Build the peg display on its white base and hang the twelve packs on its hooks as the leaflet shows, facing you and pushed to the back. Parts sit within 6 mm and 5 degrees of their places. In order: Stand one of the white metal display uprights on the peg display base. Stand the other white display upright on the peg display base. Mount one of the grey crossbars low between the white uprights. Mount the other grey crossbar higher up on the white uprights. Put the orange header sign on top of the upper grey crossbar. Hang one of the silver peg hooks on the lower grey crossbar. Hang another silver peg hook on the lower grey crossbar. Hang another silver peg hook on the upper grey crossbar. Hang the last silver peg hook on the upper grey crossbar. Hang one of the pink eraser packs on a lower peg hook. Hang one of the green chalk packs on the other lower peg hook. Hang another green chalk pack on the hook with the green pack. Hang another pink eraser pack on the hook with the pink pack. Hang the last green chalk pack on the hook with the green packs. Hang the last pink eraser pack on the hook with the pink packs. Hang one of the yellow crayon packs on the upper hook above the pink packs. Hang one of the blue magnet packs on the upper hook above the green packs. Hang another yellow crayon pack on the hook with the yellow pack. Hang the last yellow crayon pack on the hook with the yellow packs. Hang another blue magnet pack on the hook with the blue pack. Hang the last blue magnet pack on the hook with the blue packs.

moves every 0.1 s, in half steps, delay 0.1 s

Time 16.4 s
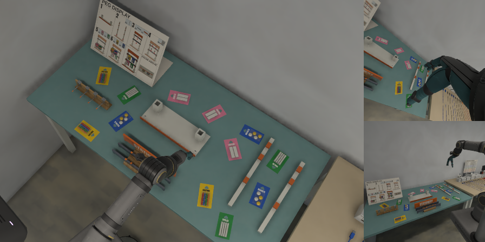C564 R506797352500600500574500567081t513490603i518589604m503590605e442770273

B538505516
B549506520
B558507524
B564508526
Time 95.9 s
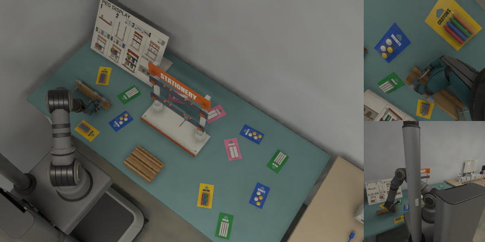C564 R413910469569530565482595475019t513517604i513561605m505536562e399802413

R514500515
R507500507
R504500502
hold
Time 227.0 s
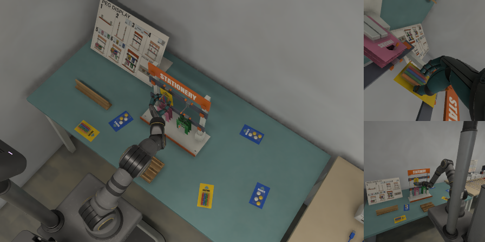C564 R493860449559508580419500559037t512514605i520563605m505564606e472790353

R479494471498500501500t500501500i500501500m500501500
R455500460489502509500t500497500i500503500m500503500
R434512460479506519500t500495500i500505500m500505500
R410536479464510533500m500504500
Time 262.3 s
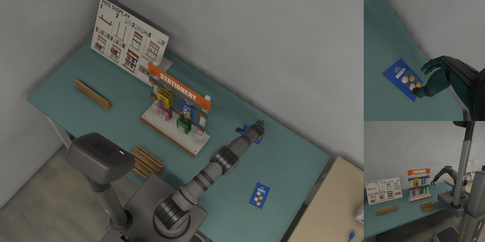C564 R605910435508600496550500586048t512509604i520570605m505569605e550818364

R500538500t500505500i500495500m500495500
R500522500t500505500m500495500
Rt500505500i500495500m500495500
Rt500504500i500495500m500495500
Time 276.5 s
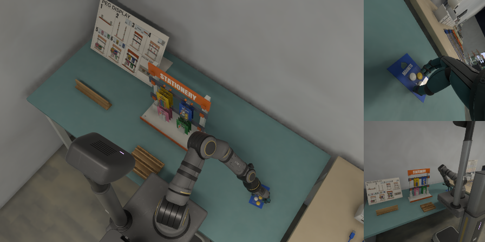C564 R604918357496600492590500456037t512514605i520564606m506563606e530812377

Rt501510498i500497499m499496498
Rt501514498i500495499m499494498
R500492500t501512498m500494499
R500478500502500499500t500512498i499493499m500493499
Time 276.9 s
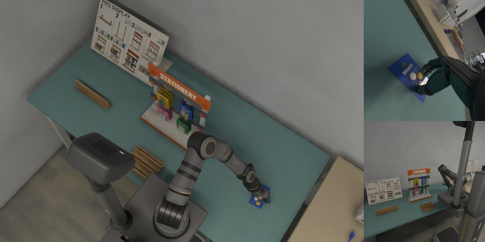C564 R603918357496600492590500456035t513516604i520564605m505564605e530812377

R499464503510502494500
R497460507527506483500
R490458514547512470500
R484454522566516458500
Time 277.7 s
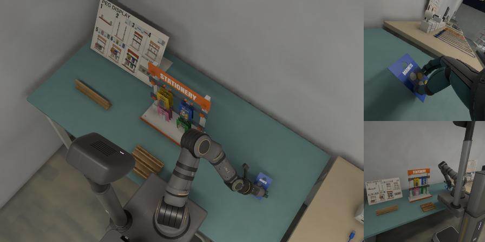C564 R600905364528588537583497445035t512516604i520563605m505563605e523802375

R435436561579522435500e414532536
R423432569578520433500e409538532
R407430574574518434500
R392428579570516436500
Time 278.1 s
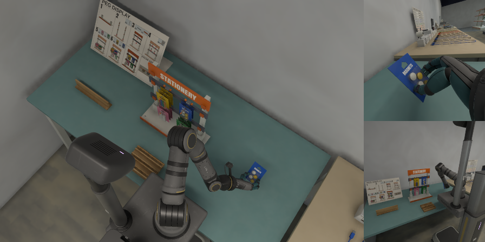C564 R591894375559551563575496434035t512516604i520563605m505563605e511805380

R378430581562514441500
R368432580553512449500
R363436576542508459500
R359440574533504467500
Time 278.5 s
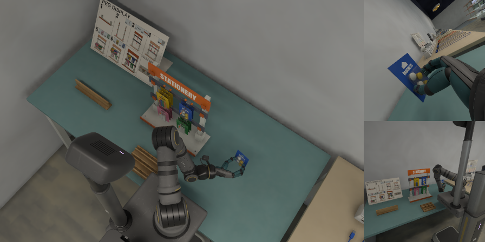C564 R573881387573507568568496427035t512516604i520563605m505563605e496808381

R356442571525498477500
R353446571518494484500
R351448567512492490500
R350450566507488496500
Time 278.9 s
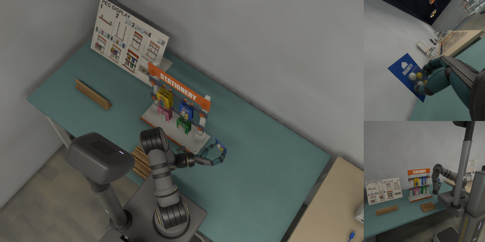C564 R550871398572488568568498427035t512516604i520563605m505563605e486805377

R347454562500486500500
R348456559494482506500
R354460558490482511500
R366466555488480515500
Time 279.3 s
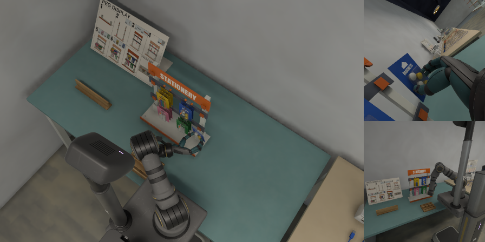C564 R526864408567488573573498432035t512516604i520563605m505563605e479799371

R390474554488482515500
R419482555489484512500
R451490550491488508500
R482496542496492505500
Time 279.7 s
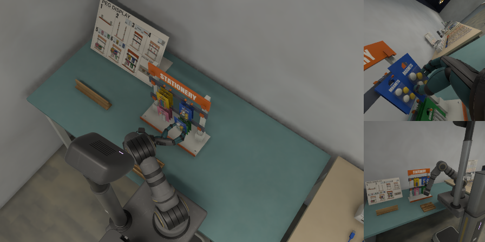C564 R508860417561498579579499439035t512516604i520563605m505563605e476794365

R502500529
hold
R507500507
hold
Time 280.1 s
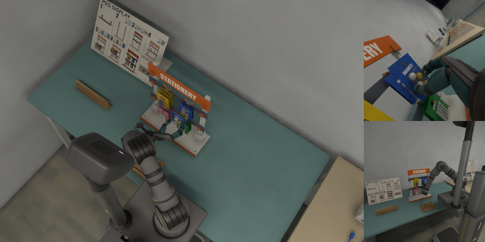C564 R507860421559500581581500441035t512516604i520563605m505563605e476795366

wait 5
R504498500
hold
hold
hold
hold
R510502508497500499500
R515502516
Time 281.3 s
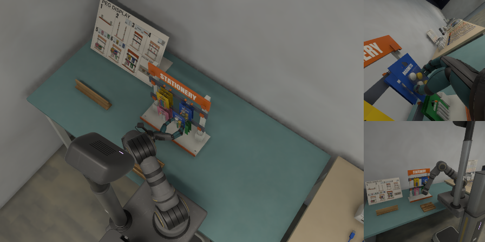C564 R507860422559500581581500441035t512516604i520563605m505563605e476795366

R523504525497502499500
R524504527
R522506526
R518508521t499512498m500494498
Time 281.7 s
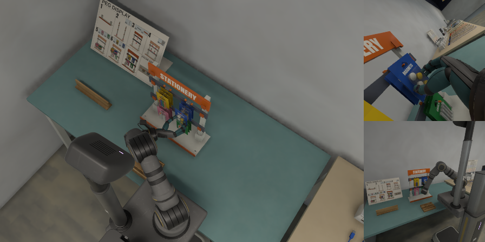C564 R510861425560501580580499440035t512516604i520563605m505563605e477796368

hold
R507504507
R504502502
hold
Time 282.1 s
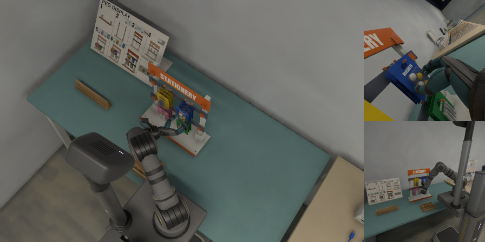C564 R512862427560501580580499440035t511516604i520563605m505563605e478797369

hold
Rt501506499i500497499m500497499
R502502499t499500500i500499500m500499500
Rt500499500i500501500m500501500
R501500497t500499500i500502500m500502500
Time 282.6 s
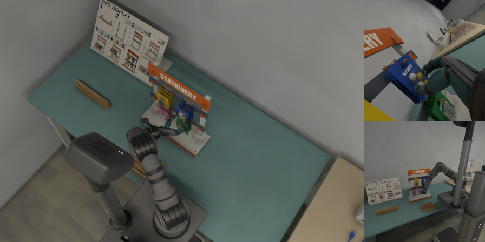C564 R512862428560501580580499440037t511514604i520564605m505564605e478797369

R490496485t500498500i500502500m500503500
R479492468t500497500i500503500m500503500
R462488444t500497500i500503500m500503500
R448486426i500502500e476476466
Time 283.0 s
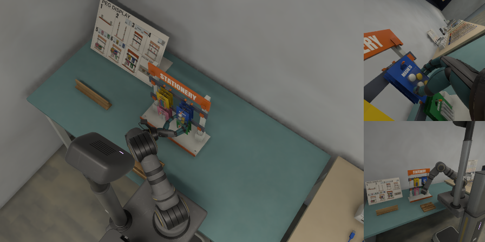C564 R510862425560501580580499440042t511512605i520566605m506567605e477797368

R442484421t501499500m500501500
R446486423
R457488437
R470490453t501500500
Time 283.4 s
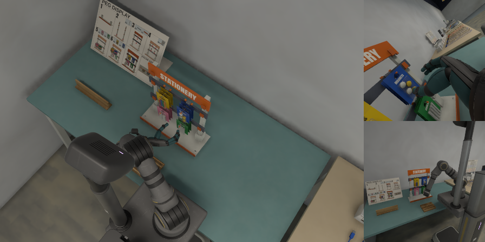C564 R501860413559501580580499441045t512511605i520568605m506568605e474793363

R483494473
hold
hold
hold
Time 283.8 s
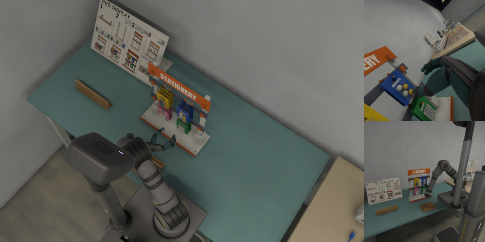C564 R498859408560501580580499440045t512511605i520568605m506568605e472792361

hold
hold
hold
hold
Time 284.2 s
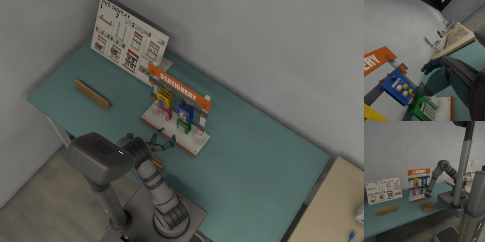C564 R498859408560501580580499440045t512511605i520568605m506568605e472792361

hold
hold
hold
hold
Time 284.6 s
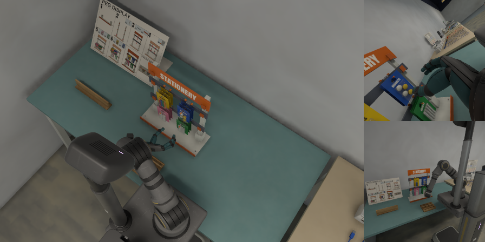C564 R498859408560501580580499440045t512511605i520568605m506568605e472792361

done
